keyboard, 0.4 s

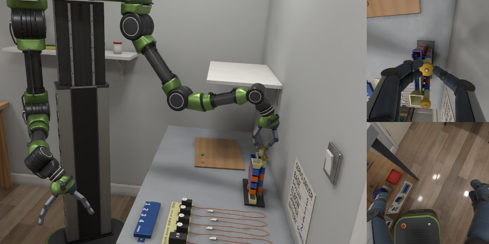R -380 747 1024, 21 87 -45, -90 0 -43, 126, tips 0 -88 137, 12 87 139, -12 87 139. L 375 556 1334, -7 100 1, 98 7 -19, 17, tips 0 17 144, 12 -17 146, -12 -17 146. Base. Camera 1556, 2 33 94, 100 -5 0

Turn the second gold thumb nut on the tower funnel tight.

L> q3 x1 thumb 0 18 7 index 0 -13 4 middle 0 -11 4
